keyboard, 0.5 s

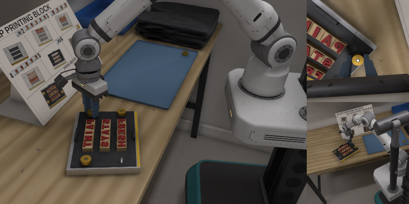R -161 613 783, 0 100 0, -74 0 67, 26. Camera 655, 3 59 81, 100 -5 0

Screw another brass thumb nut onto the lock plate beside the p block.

> z15
